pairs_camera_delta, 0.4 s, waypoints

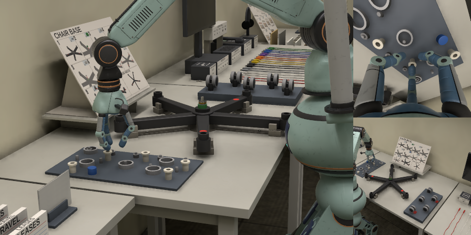R -174 69 1605, 3 96 29, -100 3 2, 31, tips 0 -24 147, 20 12 146, -20 11 147. Base. Camera 582, -2 -96 -28

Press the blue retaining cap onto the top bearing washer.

position x=-49 y=+38 z=-58 rotation rx=-0.4 ry=-0.6 rz=+0.2 grip=+1 thumb thumb_x=+0 thumb_y=-1 thumb_z=+0 index index_x=+0 index_y=+0 index_z=+1 middle middle_x=+0 middle_y=+0 middle_z=+0 | base forward=+0 left=+0 turn_left=+0.0
